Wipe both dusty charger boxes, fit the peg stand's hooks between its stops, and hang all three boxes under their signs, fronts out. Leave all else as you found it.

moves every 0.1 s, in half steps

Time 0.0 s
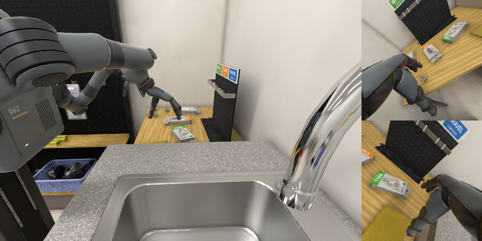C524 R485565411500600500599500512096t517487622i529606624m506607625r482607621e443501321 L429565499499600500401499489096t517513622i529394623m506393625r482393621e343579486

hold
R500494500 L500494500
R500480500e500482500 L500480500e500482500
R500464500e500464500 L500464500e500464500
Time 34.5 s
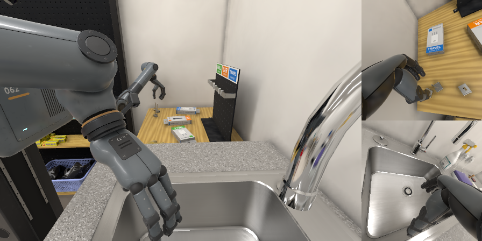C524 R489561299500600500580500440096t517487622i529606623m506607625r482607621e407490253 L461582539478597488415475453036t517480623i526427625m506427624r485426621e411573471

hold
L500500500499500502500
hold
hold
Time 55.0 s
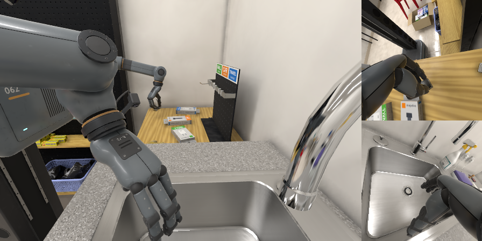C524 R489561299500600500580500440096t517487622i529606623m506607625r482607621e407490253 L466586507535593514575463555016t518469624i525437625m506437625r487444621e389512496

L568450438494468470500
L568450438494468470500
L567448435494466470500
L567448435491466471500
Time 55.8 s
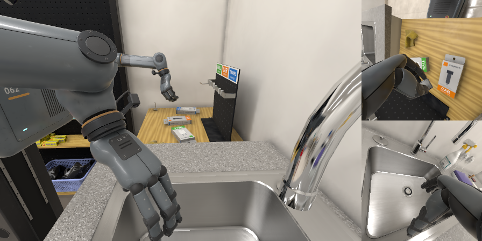C524 R489561299500600500580500440096t517487622i529606623m506607625r482607621e407490253 L494563481560576525519456588016t517469624i525437625m506437625r487444621e388512496

L553448438464464472500
L553448438464464472500
L553450438464464472500
L551454444463466473500
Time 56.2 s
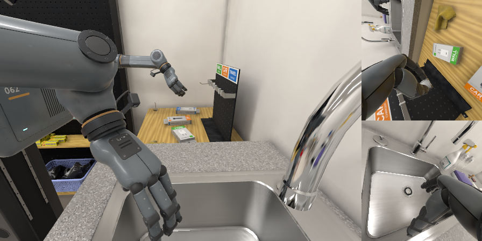C524 R489561299500600500580500440096t517487622i529606623m506607625r482607621e407490253 L506552467568570524486480597016t517469624i525437625m506437625r487444621e389515497

L550456452459468472500
L547462464457470471500
L545468472455474473500
L543468476455476473500
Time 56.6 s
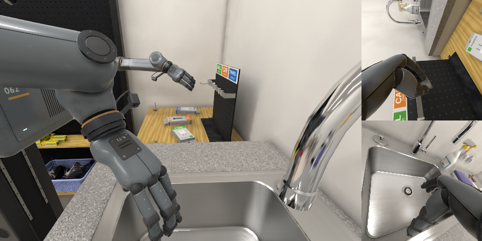C524 R489561299500600500580500440096t517487622i529606623m506607625r482607621e407490253 L516543459576563519464515592016t517469624i525437625m506437625r487444621e390519497

L543470476455476473500
L543472476454474474500
L541472475454476474500
L538474472453478472500
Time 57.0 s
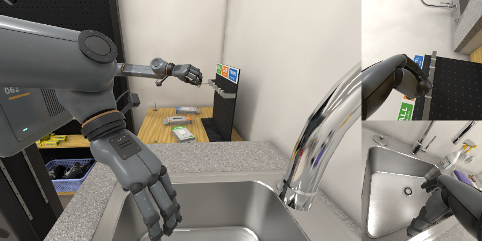C524 R489561299500600500580500440096t517487622i529606623m506607625r482607621e407490253 L526536453583553513455552573016t517469624i525437625m506437625r487444621e394526497

L534480466453480472500
L528486459454484470500e533592480
L522488453452488469500e537622465
L519490449452490469500e539634446
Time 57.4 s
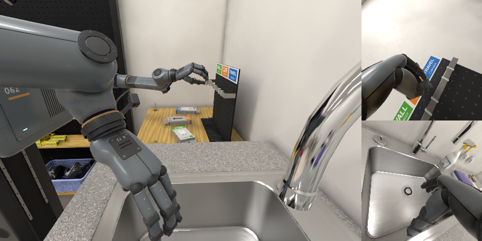C524 R489561299500600500580500440096t517487622i529606623m506607625r482607621e407490253 L532532444592539507462582543016t517469624i525437625m506437625r487444621e401544492

L519492449452490467500e542630428
L521496450454490468500
L522500453457492471500
L527506463468494477500
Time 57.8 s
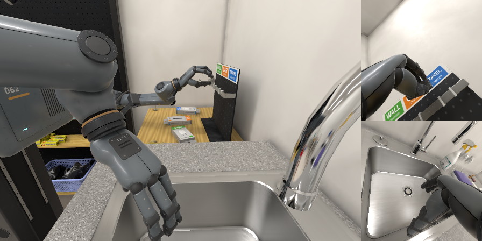C524 R489561299500600500580500440096t517487622i529606623m506607625r482607621e407490253 L537530433598519504481598510016t517469624i525437625m506437625r487444621e410568476

L531514475478496483500
L528518487488498487500
L524516498
L514510503
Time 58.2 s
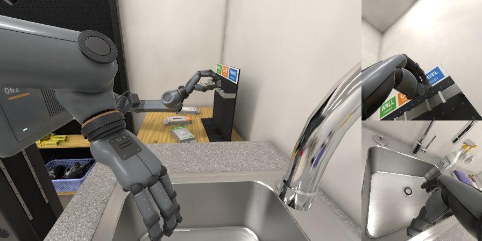C524 R489561299500600500580500440096t517487622i529606623m506607625r482607621e407490253 L543533429599509504491600499016t517469624i525437625m506437625r487444621e417571470

hold
hold
Lt502489497i499508497
hold
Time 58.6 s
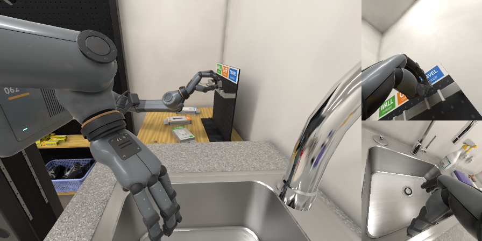C524 R489561299500600500580500440096t517487622i529606623m506607625r482607621e407490253 L543534430599510504490600499016t517469624i525437625m506437625r487444621e417570470

L500500500
L501504498
L502512494501498498500
L504516495
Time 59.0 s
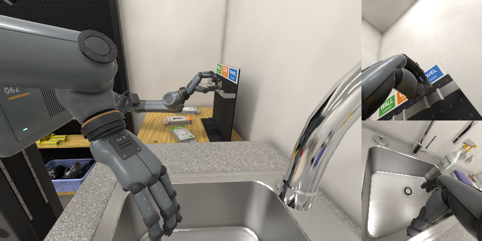C524 R489561299500600500580500440096t517487622i529606623m506607625r482607621e407490253 L544535429599509505491600500016t517470624i525438624m506437625r487444621e417571469

L505514498
L507512498502500501500
L506510500
L504508500500500504500
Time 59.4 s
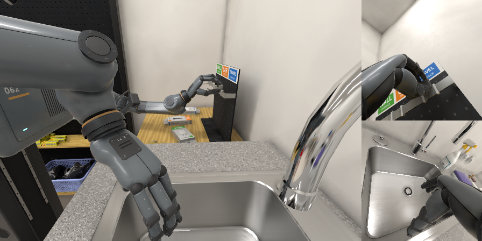C524 R489561299500600500580500440096t517487622i529606623m506607625r482607621e407490253 L545538429599509505491600500016t517470624i525438624m506437625r487444621e418570469

L503504499498500510500
L500502500500500513500
L500500500500500511500
L500500500499500508500
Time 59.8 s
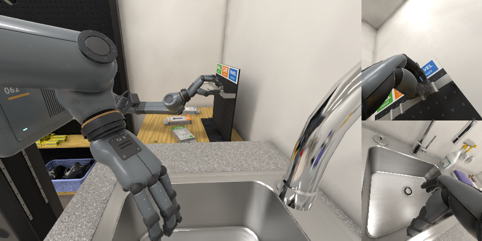C524 R489561299500600500580500440096t517487622i529606623m506607625r482607621e407490253 L545539429598517505483599500016t517470624i525438624m506437625r487444621e417572468

hold
hold
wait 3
L499500502
hold
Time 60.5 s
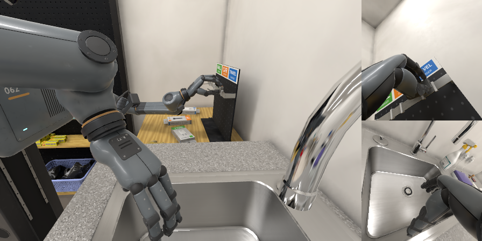C524 R489561299500600500580500440096t517487622i529606623m506607625r482607621e407490253 L545539429598519505481598500016t517470624i525438624m506437625r487444621e417573467

hold
hold
L500506500
L500514500501500503500
L500518500500500504500
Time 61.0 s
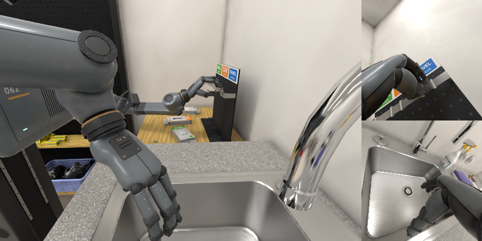C524 R489561299500600500580500440096t517487622i529606623m506607625r482607621e407490253 L545541429598520505480598500016t517470624i525438624m506437625r487444621e417573467

L500514500
L500508500
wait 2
L500500500
Lt502492498i500505499m500503499
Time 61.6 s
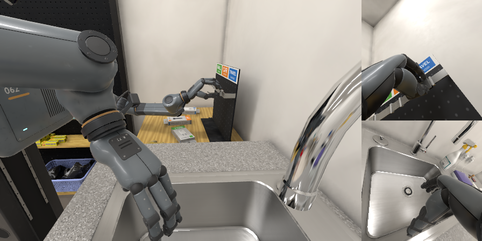C524 R489561299500600500580500440096t517487622i529606623m506607625r482607621e407490253 L545543429598520505480598500016t517470624i525438624m506437625r487444621e416573467

L498500499t501497500i500502500m500501500
Lt500501500i500499500m500499500r500499500
L496500500m500499500r500498500
L496500500t500502500i500498500m500498500r500497500
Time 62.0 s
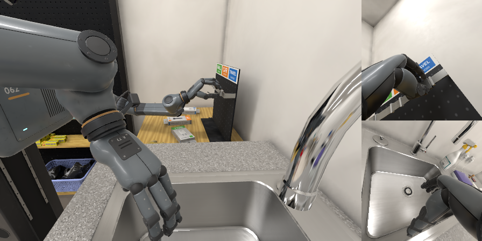C524 R489561299500600500580500440096t517487622i529606623m506607625r482607621e407490253 L545543429598520505480598500019t517471624i525436625m506436625r487443621e416573467

L489500500t500502500i500498500m500497500r500497500
L479500499t500506500i501494500m500494500r499493500
L461500496t500509500i501491500m500491500r499491500
L444498496502500501500t500507499i501493500r499490500
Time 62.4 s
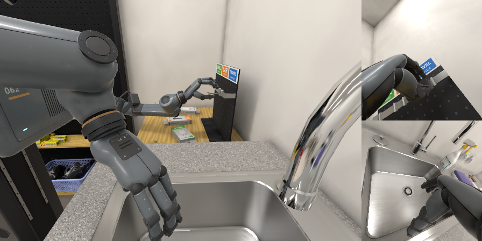C524 R489561299500600500580500440096t517487622i529606623m506607625r482607621e407490253 L540543429598520505480598500030t517477624i526430625m506430625r486435621e412575468

L431500496t500503499m500497499r499491500
L425500496500500500500
L436500495
L454500498e463502514
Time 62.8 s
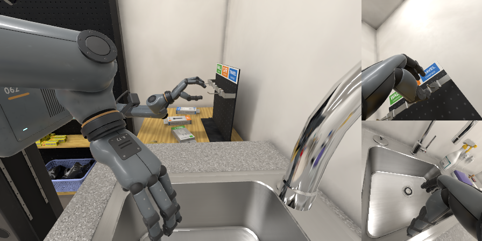C524 R489561299500600500580500440096t517487622i529606623m506607625r482607621e407490253 L525543428598521505479598500036t517480623i526427625m506427624r485427621e400578471

L477500498
hold
hold
L500500500
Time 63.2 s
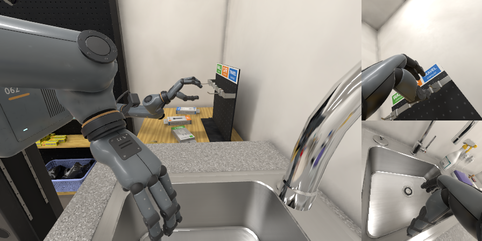C524 R489561299500600500580500440096t517487622i529606623m506607625r482607621e407490253 L523543428598521506479598500036t517480623i526427625m506427624r485426621e398578472

L497500503
L493504519496494505500
L485506539491488512500
L478510566489482519500
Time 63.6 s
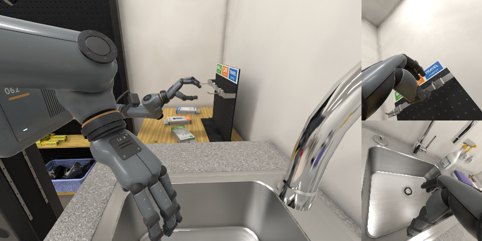C524 R489561299500600500580500440096t517487622i529606623m506607625r482607621e407490253 L521544432596525509475597496037t517480623i526427625m506427624r485426621e395579472

L471512585485478524500e459494513
L469516595481474527500e460486521
L468518599481472527500e466482524
L466520603483470530500e469480525
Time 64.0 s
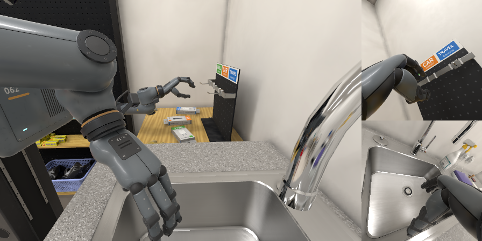C524 R489561299500600500580500440096t517487622i529606623m506607625r482607621e407490253 L514548453587545520459589478037t517480623i526427625m506427624r485426621e386576476

L469518601483470530500e476476525
L469516601483470530500e481474523
L468516603481470529500e484476520
L463520599481472527500e485480518
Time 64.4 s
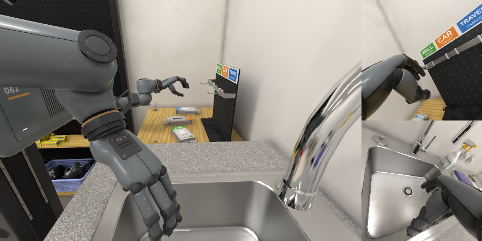C524 R489561299500600500580500440096t517487622i529606623m506607625r482607621e407490253 L507553475569566529448574457037t517480623i526427625m506427624r485426621e381571480

L457522597483472528500e481482516
L449526592484474526500e477484511
L442530587485476524500e469486508
L437534583487476525500e466488505
